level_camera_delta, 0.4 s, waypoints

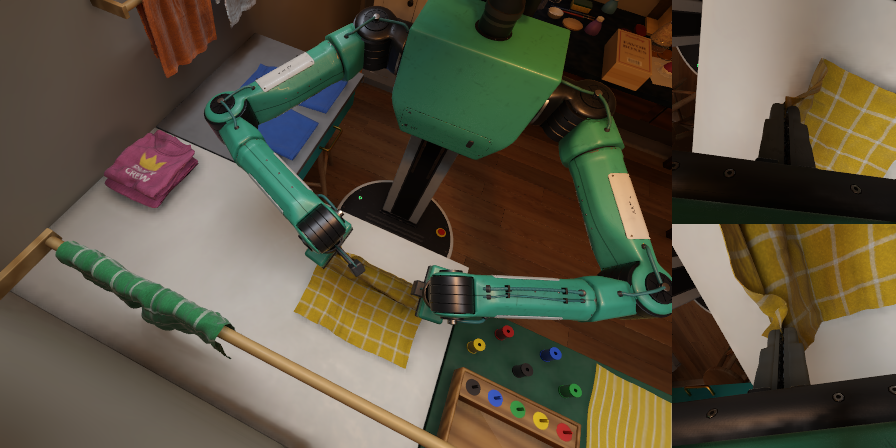R 65 763 360, 20 95 25, -57 32 -76, 2. L 275 764 254, 10 94 31, -28 33 -90, 2. Base. Camera 1664, 8 87 49, 100 -9 0

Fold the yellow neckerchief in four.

R498504497500500500502 L499503497500500500502 B500500500
